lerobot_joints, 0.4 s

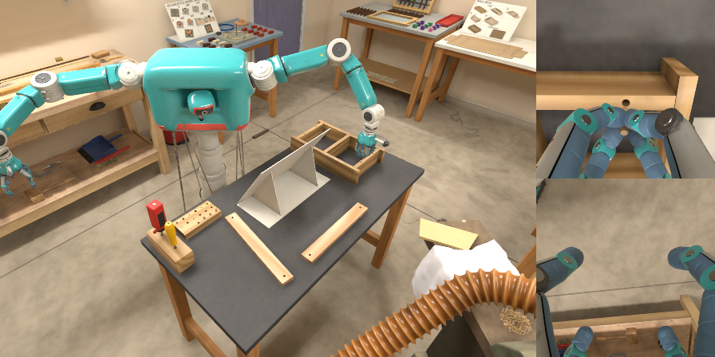R joints 42 87 -56 63 -82 76 -98, 394 -681 154, -2 -1 -100, -12 -99 1, 92, tips 0 -53 124, 53 0 123, 0 52 123, -53 0 123. L joints 64 115 -119 86 -54 44 -38, 168 726 121, -1 0 -100, 100 0 -1, 2, tips 0 6 122, 7 0 122, 0 -10 123, -8 0 123. Torso joints 495. Base. Camera 1399 273 1033, -76 1 -65, 1 100 1
{"right_j1.pos": 41.7, "right_j2.pos": 86.8, "right_j3.pos": -56.2, "right_j4.pos": 63.0, "right_j5.pos": -81.5, "right_j6.pos": 76.1, "right_j7.pos": -97.9, "right_grip.pos": 73, "right_thumb_x.pos": 0.0, "right_thumb_y.pos": -52.7, "right_thumb_z.pos": 123.5, "right_index_x.pos": 52.7, "right_index_y.pos": 0.0, "right_index_z.pos": 123.1, "right_middle_x.pos": 0.0, "right_middle_y.pos": 52.2, "right_middle_z.pos": 123.4, "right_ring_x.pos": -52.6, "right_ring_y.pos": 0.0, "right_ring_z.pos": 123.1, "left_j1.pos": 63.5, "left_j2.pos": 115.4, "left_j3.pos": -118.9, "left_j4.pos": 86.2, "left_j5.pos": -54.1, "left_j6.pos": 43.9, "left_j7.pos": -37.6, "left_grip.pos": 2, "left_thumb_x.pos": 0.0, "left_thumb_y.pos": 5.9, "left_thumb_z.pos": 121.6, "left_index_x.pos": 6.9, "left_index_y.pos": 0.0, "left_index_z.pos": 121.8, "left_middle_x.pos": 0.0, "left_middle_y.pos": -9.7, "left_middle_z.pos": 122.6, "left_ring_x.pos": -8.2, "left_ring_y.pos": 0.0, "left_ring_z.pos": 122.6, "t1.pos": 494.7, "forward.pos": 0.0, "left.pos": 0.0, "turn_left.pos": 0.0}

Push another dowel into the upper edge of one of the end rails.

{"right_j1.pos": 41.7, "right_j2.pos": 86.8, "right_j3.pos": -56.2, "right_j4.pos": 63.0, "right_j5.pos": -81.5, "right_j6.pos": 76.1, "right_j7.pos": -97.9, "right_grip.pos": 73, "right_thumb_x.pos": 0.0, "right_thumb_y.pos": -52.9, "right_thumb_z.pos": 123.5, "right_index_x.pos": 53.0, "right_index_y.pos": 0.0, "right_index_z.pos": 123.0, "right_middle_x.pos": 0.0, "right_middle_y.pos": 52.3, "right_middle_z.pos": 123.3, "right_ring_x.pos": -52.9, "right_ring_y.pos": 0.0, "right_ring_z.pos": 123.1, "left_j1.pos": 62.6, "left_j2.pos": 114.4, "left_j3.pos": -118.8, "left_j4.pos": 87.3, "left_j5.pos": -57.1, "left_j6.pos": 40.9, "left_j7.pos": -34.2, "left_grip.pos": 0, "left_thumb_x.pos": 0.0, "left_thumb_y.pos": -5.4, "left_thumb_z.pos": 114.8, "left_index_x.pos": -11.0, "left_index_y.pos": 0.0, "left_index_z.pos": 110.1, "left_middle_x.pos": 0.0, "left_middle_y.pos": 10.2, "left_middle_z.pos": 110.9, "left_ring_x.pos": 10.4, "left_ring_y.pos": 0.0, "left_ring_z.pos": 110.7, "t1.pos": 494.7, "forward.pos": 0.0, "left.pos": 0.0, "turn_left.pos": 0.0}
